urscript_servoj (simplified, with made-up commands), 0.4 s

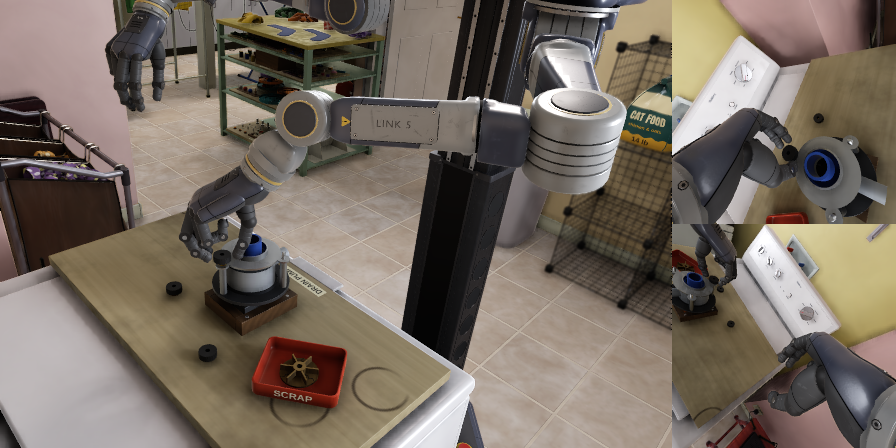R joints 80 93 -82 99 101 -61 -10, 484 -324 272, 0 0 -100, 88 47 0, 46, tips 15 17 124, 23 77 125, 6 77 125, -10 40 66, -22 39 59. L joints 25 81 -95 84 68 -50 23, 555 2 147, 0 0 -100, -75 66 0, 27, tips 15 -25 124, 23 -68 126, 6 -67 125, -10 -41 60, -22 -39 55. Torso joints 722. Base. Camera 913 550 567, -64 -59 -49, -71 70 7
right: servoj([1.3942, 1.6310, -1.4276, 1.7242, 1.7549, -1.0599, -0.1685])
right: rq_move(134)
right: set_thumb([0.015, 0.017, 0.124])
right: set_index([0.023, 0.077, 0.125])
right: set_middle([0.006, 0.077, 0.125])
right: set_ring([-0.010, 0.040, 0.066])
right: set_little([-0.022, 0.039, 0.059])
left: servoj([0.4426, 1.4132, -1.6514, 1.4580, 1.1791, -0.8661, 0.4056])
left: rq_move(182)
left: set_thumb([0.015, -0.025, 0.124])
left: set_index([0.023, -0.068, 0.126])
left: set_middle([0.006, -0.067, 0.125])
left: set_ring([-0.010, -0.041, 0.060])
left: set_little([-0.022, -0.039, 0.055])
set_torso([0.722])
set_base([0.000, 0.000, 0.0000])

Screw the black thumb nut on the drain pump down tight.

right: servoj([1.3942, 1.6289, -1.4301, 1.7240, 1.7529, -1.0579, -0.1692])
right: rq_move(133)
right: set_thumb([0.015, 0.016, 0.124])
right: set_middle([0.006, 0.078, 0.125])
right: set_little([-0.021, 0.039, 0.059])
left: servoj([0.2673, 1.3988, -1.6460, 1.4875, 0.7788, -1.2900, 1.3355])
left: rq_move(180)
left: set_index([0.023, -0.069, 0.126])
left: set_middle([0.006, -0.068, 0.125])
left: set_ring([-0.010, -0.040, 0.066])
left: set_little([-0.021, -0.039, 0.059])
set_torso([0.723])
set_base([0.000, 0.000, -0.0001])
